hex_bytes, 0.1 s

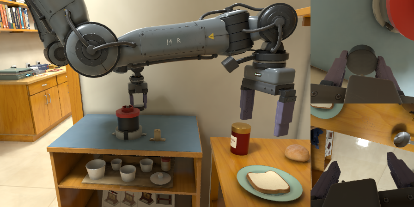R 236 191 490, 0 100 0, 33 0 -95, 94. L -92 347 1141, 1 100 -2, -98 1 -20, 56. Base. Camera 1298, -1 28 96, 100 2 0

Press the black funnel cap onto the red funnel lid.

8008008008008008000008B286672A7F082580086B800800800
